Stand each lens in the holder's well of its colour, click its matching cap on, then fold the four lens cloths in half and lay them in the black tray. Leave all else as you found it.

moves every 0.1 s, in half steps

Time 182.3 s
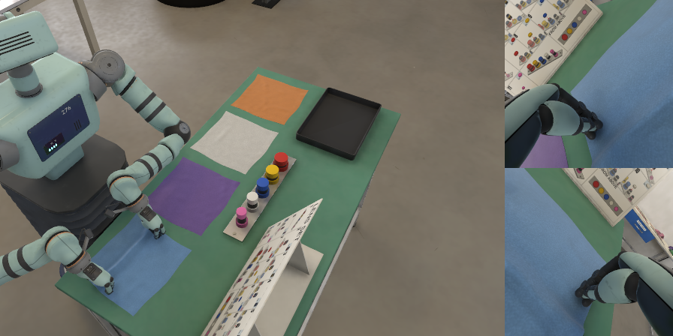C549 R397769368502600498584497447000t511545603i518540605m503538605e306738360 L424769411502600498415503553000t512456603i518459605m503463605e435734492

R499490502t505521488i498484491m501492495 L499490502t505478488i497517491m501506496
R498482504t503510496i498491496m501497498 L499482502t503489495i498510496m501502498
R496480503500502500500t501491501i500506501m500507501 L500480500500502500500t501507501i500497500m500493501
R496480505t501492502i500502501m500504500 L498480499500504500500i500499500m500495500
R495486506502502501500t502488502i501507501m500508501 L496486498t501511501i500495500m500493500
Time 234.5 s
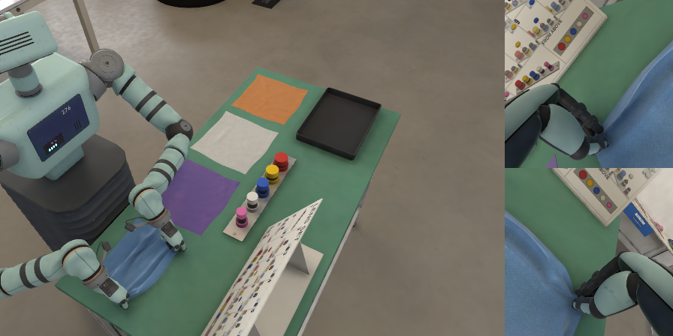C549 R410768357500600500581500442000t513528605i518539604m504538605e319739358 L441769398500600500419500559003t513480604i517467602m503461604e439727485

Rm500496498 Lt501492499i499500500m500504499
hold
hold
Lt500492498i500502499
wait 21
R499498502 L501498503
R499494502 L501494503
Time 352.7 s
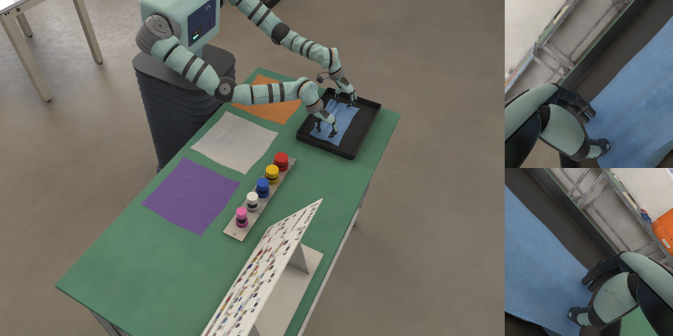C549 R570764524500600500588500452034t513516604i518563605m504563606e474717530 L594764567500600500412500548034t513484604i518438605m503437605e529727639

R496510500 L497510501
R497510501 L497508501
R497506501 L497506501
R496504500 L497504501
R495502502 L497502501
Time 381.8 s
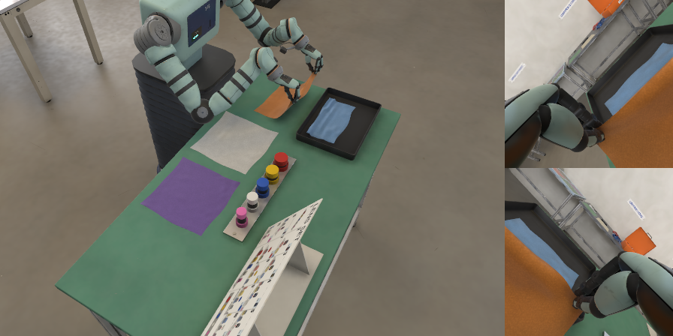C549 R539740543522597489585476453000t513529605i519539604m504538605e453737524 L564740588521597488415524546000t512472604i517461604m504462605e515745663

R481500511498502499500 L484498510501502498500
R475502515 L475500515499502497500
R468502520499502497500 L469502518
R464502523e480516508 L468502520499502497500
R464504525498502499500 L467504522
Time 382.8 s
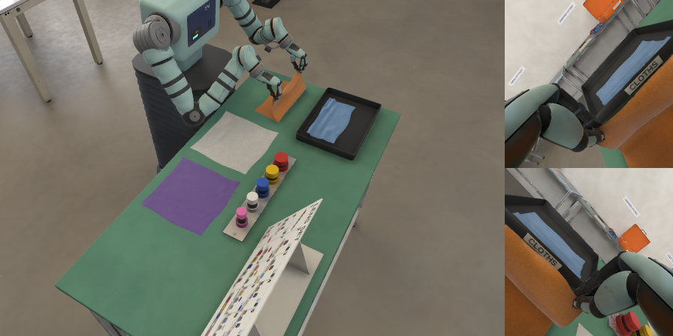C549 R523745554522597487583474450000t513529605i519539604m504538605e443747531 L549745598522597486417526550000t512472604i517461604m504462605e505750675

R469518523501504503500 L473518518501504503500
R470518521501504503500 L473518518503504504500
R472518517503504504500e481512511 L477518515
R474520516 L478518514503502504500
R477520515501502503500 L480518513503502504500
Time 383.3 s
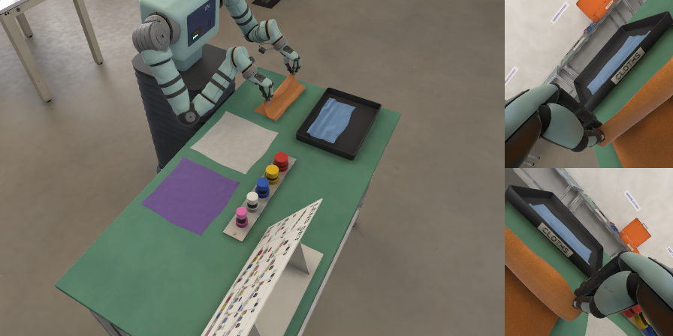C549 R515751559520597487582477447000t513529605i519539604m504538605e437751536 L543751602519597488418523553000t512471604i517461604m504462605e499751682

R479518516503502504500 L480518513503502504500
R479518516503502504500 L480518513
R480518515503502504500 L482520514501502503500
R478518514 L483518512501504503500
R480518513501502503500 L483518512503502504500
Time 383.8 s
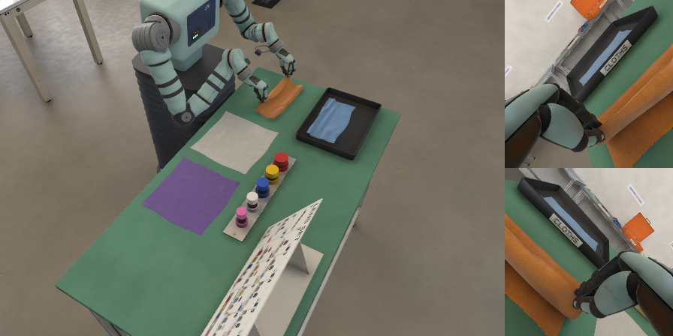C549 R509757563517598489581480446000t513529605i519539604m504538605e432754539 L538757606516598489419520555000t512471604i517461604m504462605e495751688

R481518511503502504500 L484516510
R482514509 L485514508502502501500
R485514508501502503500 L485514508502502501500
R487512509e492502498 L486512506501500503500
R487512509502500501500 L488512507501500503500
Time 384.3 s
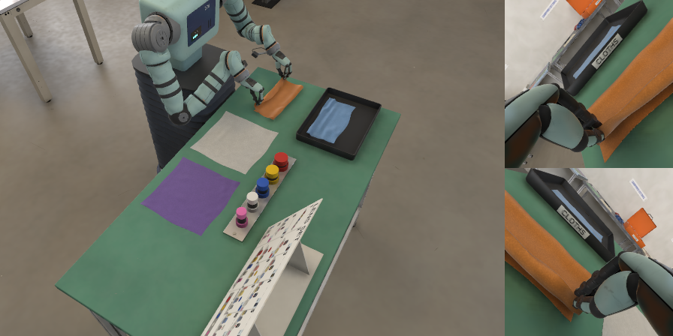C549 R506762566515598490581482444000t513529605i519539604m504538605e428755540 L535762608514598490419518555000t512471604i517461604m504462605e491750691

R486512506502500501500 L488512507e497494514
R486510506501500503500 L488510505502502501500e499494511
R488508505501500503500 L491508505501502503500e497498507
R494506504 L494506504e496498505
R495502502 L495502502502500501500e496500503
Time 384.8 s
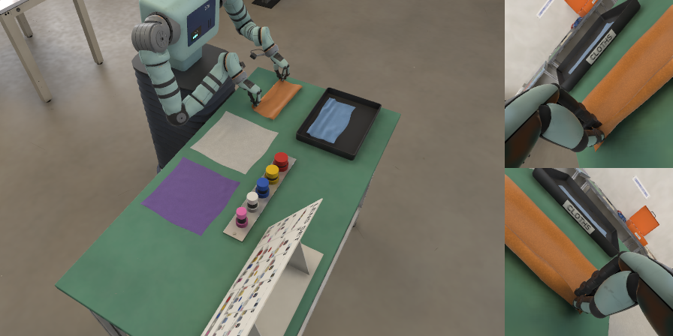C549 R503765567513599491581484444000t513529605i519539604m504538605e426756540 L533765609513599491419516556000t512471604i517461604m504462605e490749694

hold
R497498501 L497498501
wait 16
R498498499
R498500499t500509498i498497499m499500499 L498498499t501491498i500502499m500499499
Rt499502499i499506501m499509500 L498500499t500499500i501492501m500490501
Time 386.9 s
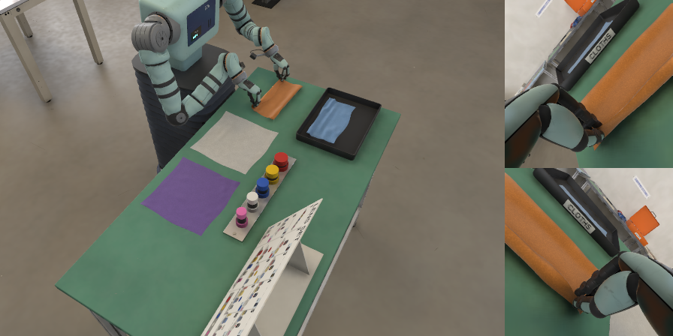C549 R503765567513599491581484444000t513529605i519539604m504538605e426756540 L532765609513599491419515556000t512471604i517461605m504462605e489749694

R497500501t499504499i499507501m499507500 L497500501t500497500i500492501m500491500
Rt500497499i499507499m500512500 Lt500503500i500486500m500488500
Rt501490500i499518499m500513501 Lt500508500i500483500m500488500
Ri500518499 Li500487500
Rt500493500i500512500 Lt500505500i500493500
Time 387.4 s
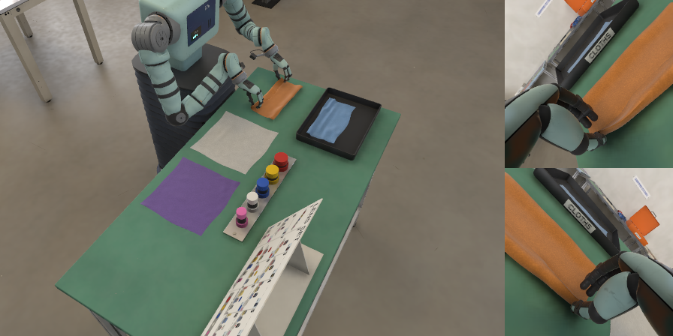C549 R503766567513599491581484444021t513522604i517557605m503555606e426756540 L532766609512599491419515556020t512477605i517444606m504445605e489749695

Rt500498500i501503501m500503500
Lm500499500
hold
Rt500499500i500501500m500502500 Lt500502500i500498500m500498500
R498496499 L498496499m500498500
Rt500498500 Lm500498500
R498494499 L498494499
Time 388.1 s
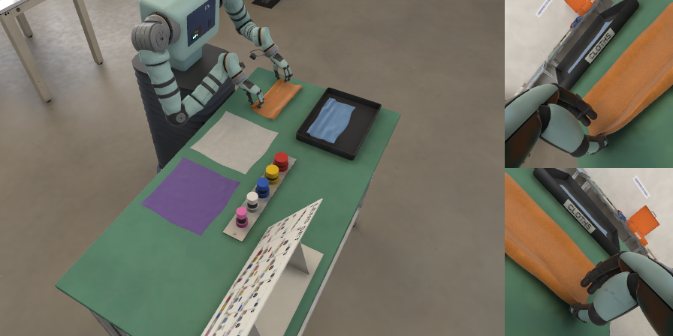C549 R503765567513599491581484444025t513521604i518558605m503558606e426756540 L532765609513599491419515556025t512479605i517442606m504442605e489749694

R497492501t500498500i500501500m500501500 L497492501t500502500i500499500m500498500
R497490501 L497490501m500499500
R498486499t500498500i500502500m500502500 L497488501i500498500m500498500
R498482499 L498484499
R498480499t500498500i500502500m500503500 L498480499t501502500i500498500m500498500
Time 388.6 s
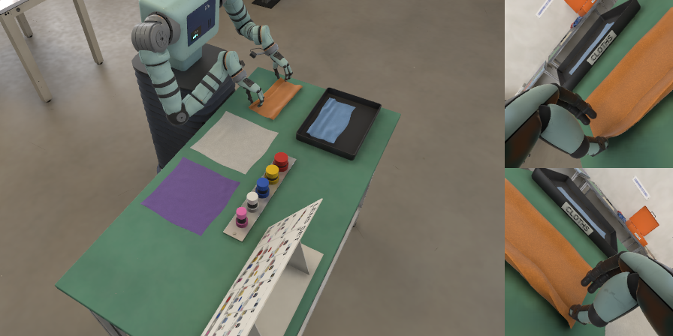C549 R503763567513599491581484444029t513519604i518560605m503560606e426756542 L532763609512599491419515556029t512481605i517440606m504440605e490750694

R501480498 L501480498
R506482496t500498500i500502500m500502500 L504480495t500502500i500498500
R515482492t500498500i500502500m500502500 L511482492t500502500m500498500
R522482486t500497500i500502500 L516484490t500502500i500498500
R527486482502500501500i500502500m500502500e527492491 L521486484t500503500i500498500m500497500
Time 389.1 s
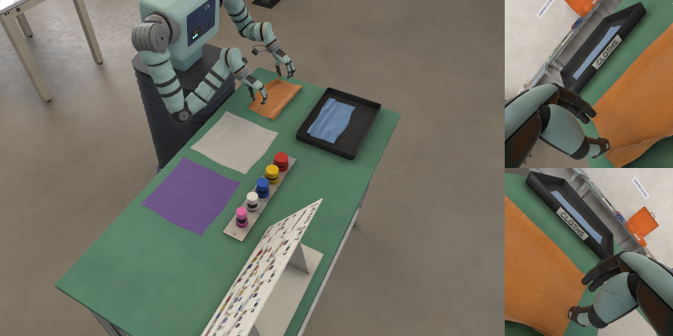C549 R506758565513599491581484444034t513516604i518563605m503563606e430755544 L535759608512599491419515556033t513483605i518438606m503437605e493750690

R529492476503500504500t500498500i500502500e528490484 L528488480501498503500t500502500m500498500
R531496473505498504500t500498500e526488484 L530492479504498506500t500502500i500498500m500498500
R533500474505496507500m500501500e526488484 L529498476505498507500t500502500
R531502473506496510500i500501500e527486482 L530502475507496508500
R531504473507496508500e527484477 L530504475507496508500m500499500
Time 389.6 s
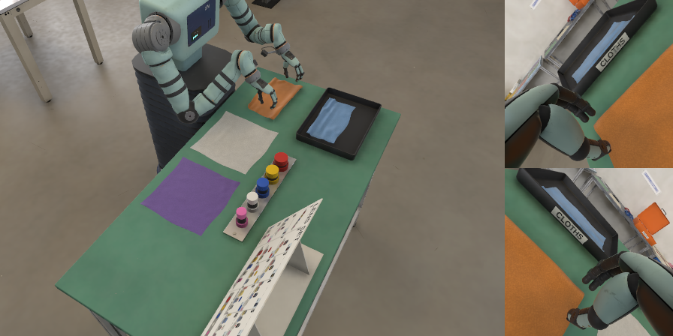C549 R516758559506600496583492445038t512514604i518565605m503565606e437752540 L544758602507600496417508555039t512486605i518435606m503435605e501751680

R530504475507496508500e526480468 L527504476506496510500
R525504476505496507500e526476461 L523504480505496509500
R517500484503498504500e519478465 L513500486503498504500
R509500491501500503500e513484473 L508498493502498501500
R502498496502500501500 L503498499502498501500
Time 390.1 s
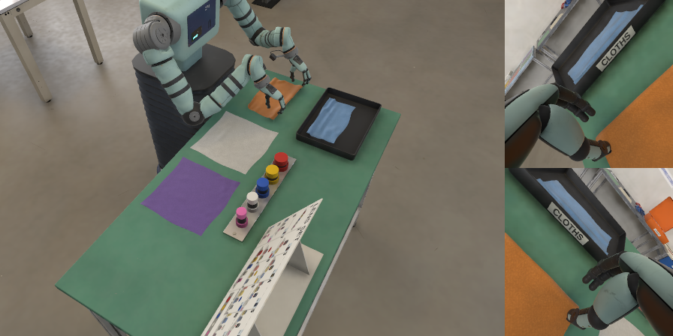C549 R522760554500600500585500447039t512514604i518565605m503565606e443747532 L549760598500600500415500553039t512487605i518435606m503434605e506750672

hold
L498496499
hold
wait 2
R497500501t500499500m500501500 L497502501t500501500i500499500
R497504501t500498500i500501500m500502500 L497508501t500502500i500498500m500499500
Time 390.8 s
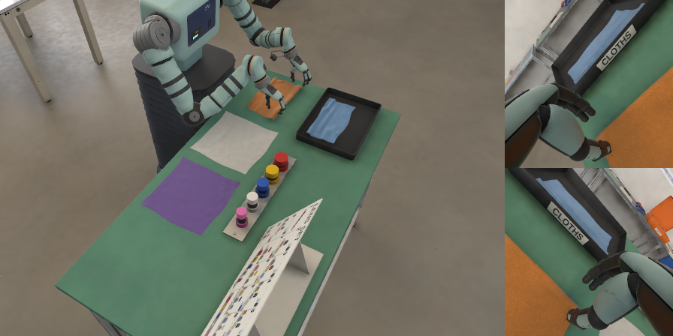C549 R522760553500600500585500447039t512513604i518565605m503565606e443747531 L550760598500600500415500552040t512487605i518435606m503434605e506750672

R496512503 L496516503
R495518502i500502500 L495524502500502500500i500498500m500498500
R495520502 L496524500
R495520502 L497518501
R496516500 L497514501
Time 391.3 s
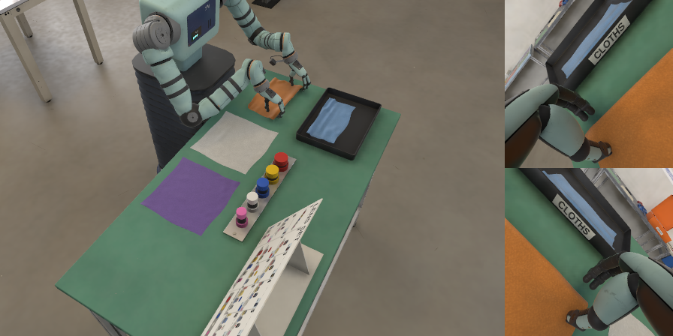C549 R521765554500600500585500447042t512512604i518567605m503567606e441747530 L549766598500600500415500553043t512488605i518433606m503432605e504750674

R497510501 L497510501
R497508501 L497506501
R497506501 L498502499
R497502501
R498500499 Lt501501500
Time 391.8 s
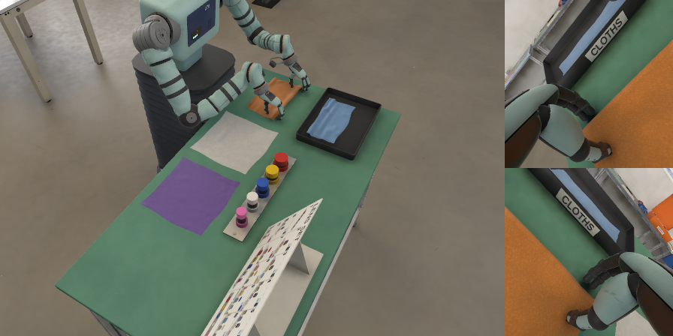C549 R521768554500600500585500447042t512512604i518567605m503567606e440748529 L549768598500600500415500553043t512488604i518433606m503432605e503750675

hold
hold
Lt501497500i500503500m500503500
Lt501495500i500505500m500505500
Rt500499501 Lm500505500
Li500506500m500505500
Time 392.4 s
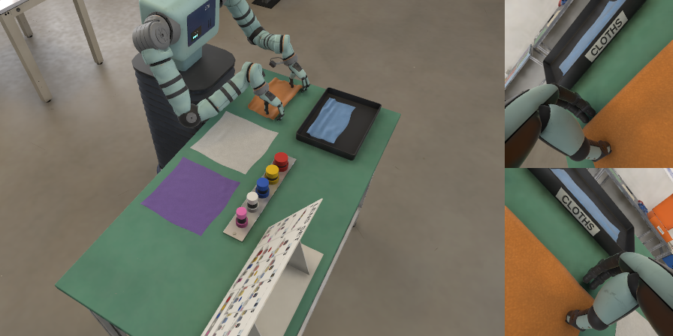C549 R521768554500600500585500447043t512512604i518567605m503567606e440748529 L549768598500600500415500553038t512487604i518436606m503436605e503750675

Lt500495500i500507499m500505500
Li500507500m500505500
Li500507500m500505500
Lt500495500i500505500m500505500
Rt501499500 Lt500495500i500506500m500505500
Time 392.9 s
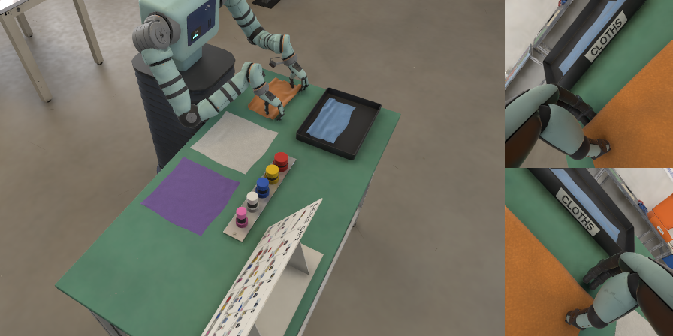C549 R521768554500600500585500447043t513512605i518567605m503567606e440748529 L549768598500600500415500553027t512484605i518446606m503444605e503750675

Rt501498499 Lt500494500i500506500m500505500
Lt500493500i500506500m500505500
Lt500493500i500507500m500505500
Lt501492500i500507500m500505500
Rt500499500 Lt501492500i500507500m500505500
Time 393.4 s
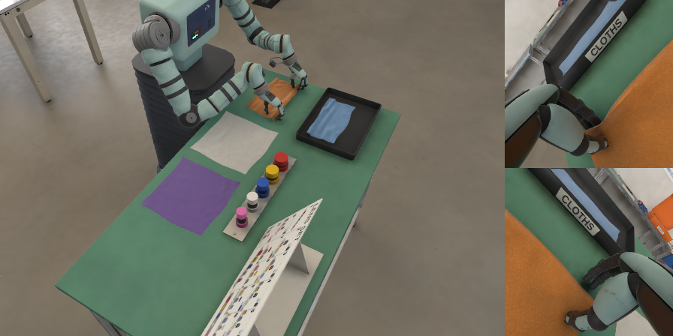C549 R521768554500600500585500447044t513510604i518567605m503567606e440748529 L549768598500600500415500553014t512479605i518454606m503451605e504750675

Lt501491499i500508498m500505500
Lt500490499m500505500
Rt499500500 Lt500490499m500506500
Lt500494499m500506500
Rt499501500 Lt500498499m500506499
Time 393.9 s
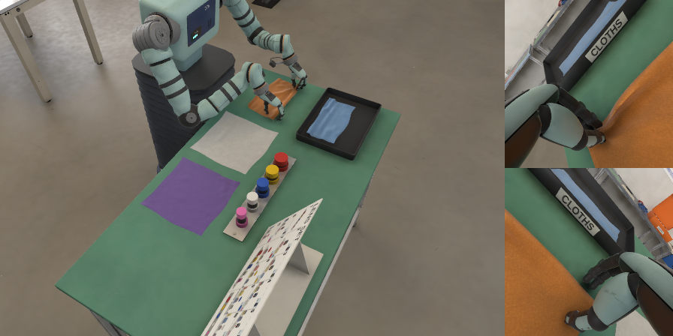C549 R521768554500600500585500447044t513510604i518567605m503567606e440748529 L549768598500600500415500553002t512473605i518460605m503457607e504750675

Lt501492498m500503498
Lt501488497i499505498m500503498
Lt502485496i499506497m501503497
Rt500503501i500497500m500497500
Rt500505501i500495500m500494500 L499500502
Rt500505500i500495500
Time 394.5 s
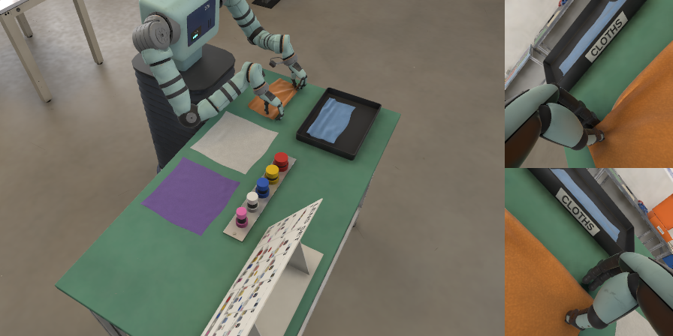C549 R521768554500600500585500447039t513512605i518564606m503563606e440748529 L549768598500600500415500553000t512471605i518459605m504458605e503750675

Rt500505500i500495500m500494500
R500500500t500505500i500494500m500494500
Rt500505500i500494500m500494500
Ri500494500m500494500
Rt500506500i500494500m500494500
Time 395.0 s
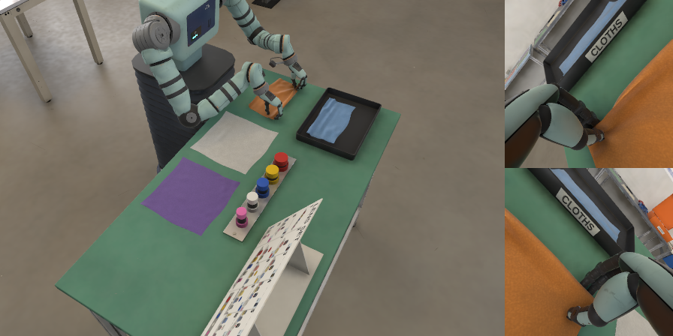C549 R521768554500600500585500447027t513516605i518556606m503555606e440748529 L549768598500600500415500553000t512470605i518459605m504458605e503750675

Rt500507500i500494500m500494500
Ri500494500m500494500
Rt500508499i500494499m500494499
Rt500508499i500494499m500494499
Rt500508500i500494500m500494500
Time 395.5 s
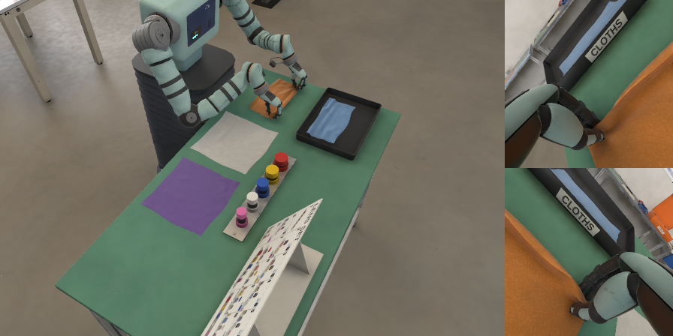C549 R521768554500600500585500447012t513523605i518548605m503546605e440748529 L549768598500600500415500553000t512470605i518459605m504458605e504750675

Rt500507500m500495500
Rt500507500i500494500m500495500
Rt500508499i499492498m501494499
Rt500508499i499491498m501494499
Rt500508499
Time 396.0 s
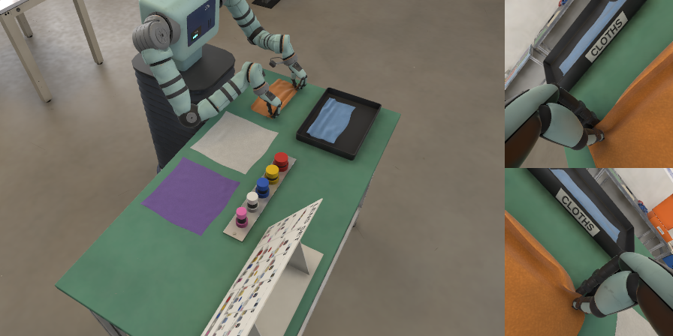C549 R521768554500600500585500447000t513529605i518542605m504540606e440748529 L549768598500600500415500553000t512470605i518459605m504458605e504750675

Rt500505499i500498499m500499499
Rt500508498i500497499m500497499
Rt500513496i499494498m500495498
Rt500514495i499493497
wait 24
R497498501
L499496502
R500494500 L499492502
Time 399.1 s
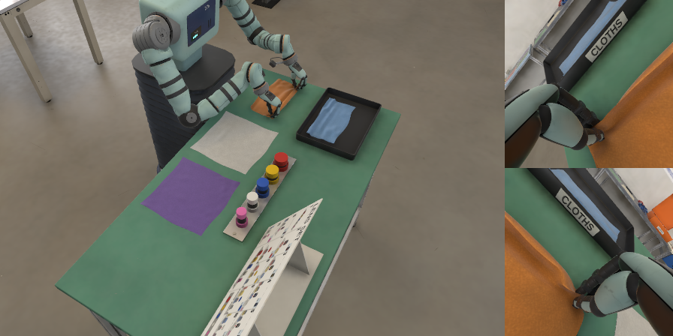C549 R521768554500600500585500447000t513530605i518541605m503539606e440748530 L549768598500600500415500553000t512470605i518459605m504458605e504750675

R500488500 L497488501
R498484499499500497500 L497484501499500497500
R498482499 L498482499
R498480499498500499500 L498480499
R500478500498500499500e510494498 L498478499498500499500
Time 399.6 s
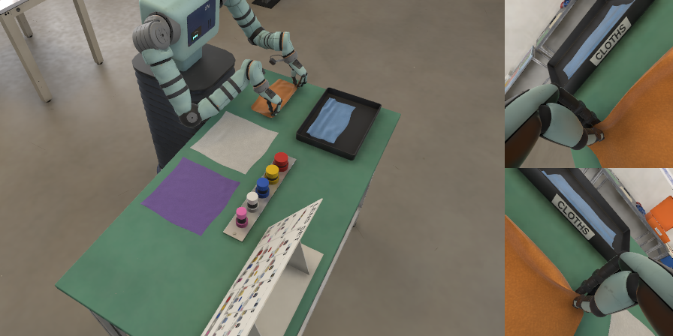C549 R521765554501600499585499447000t513530605i518541605m503538606e441748530 L549765598501600500415501553000t512470605i518459605m504458605e504750674

R503474499497500496500 L501474498497498496500
R503470495497498496500 L502470496497498496500
R503466495497498496500 L502466496498498495500e513496491
R505464494496500494500 L503464495498498495500
R505464494496498494500 L503464495498500495500
